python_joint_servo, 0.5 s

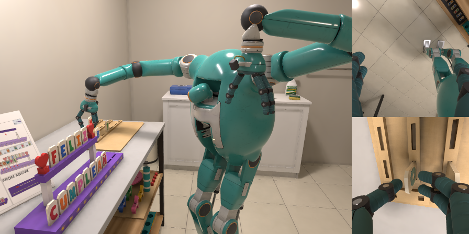R joints 65 73 -62 81 75 -75 -113, 542 -453 82, 18 -16 -97, -73 64 -24, 23, tips 0 -20 145, 12 20 147, -12 19 147. L joints 112 112 -78 131 -60 98 -45, 272 354 325, 0 0 -100, 0 -100 0, 126, tips 0 75 145, 12 -74 147, -12 -74 147. Torso joints 481. Base. Camera 849 827 488, -54 -80 -27, -83 56 0
right.servo_j([1.139, 1.266, -1.085, 1.416, 1.308, -1.301, -1.975])
right.gripper.move(0.023)
right.move_thumb(0.000, -0.020, 0.145)
right.move_index(0.012, 0.020, 0.147)
right.move_middle(-0.012, 0.019, 0.147)
left.servo_j([1.950, 1.947, -1.354, 2.279, -1.055, 1.717, -0.788])
left.gripper.move(0.126)
left.move_thumb(0.000, 0.075, 0.145)
left.move_index(0.012, -0.074, 0.147)
left.move_middle(-0.012, -0.074, 0.147)
torso.move(0.481)
base.move(0.000, 0.000, 0.000)

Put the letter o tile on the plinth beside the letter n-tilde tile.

right.servo_j([1.137, 1.252, -1.087, 1.391, 1.303, -1.295, -1.978])
right.gripper.move(0.008)
right.move_thumb(0.000, -0.013, 0.145)
right.move_index(0.012, 0.011, 0.147)
right.move_middle(-0.012, 0.011, 0.147)
